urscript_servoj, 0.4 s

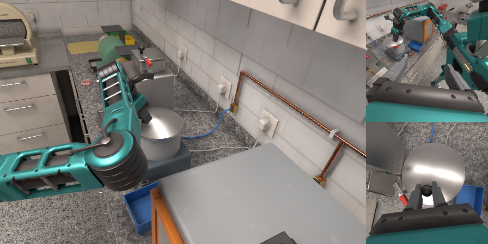R joints -41 110 52 113 -97 78 64, 475 -378 231, 44 -18 -88, -40 -92 -2, 27. L joints 77 36 -23 109 -50 90 -24, 313 81 433, -24 -86 -45, -94 32 -12, 94. Torso joints 226. Camera -110 -690 706, 77 23 -60, 33 -94 6
servoj([-0.7105, 1.9229, 0.9003, 1.9636, -1.6983, 1.3599, 1.1101]) # right
rq_move(182) # right
servoj([1.3412, 0.6274, -0.4092, 1.9070, -0.8744, 1.5631, -0.4207]) # left
rq_move(0) # left
set_torso([0.226])

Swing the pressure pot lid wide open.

servoj([-0.6979, 1.9117, 1.0033, 1.7838, -1.5908, 1.3506, 1.0001]) # right
rq_move(196) # right
servoj([1.3354, 0.6279, -0.4101, 1.9116, -0.8770, 1.5609, -0.4229]) # left
set_torso([0.228])
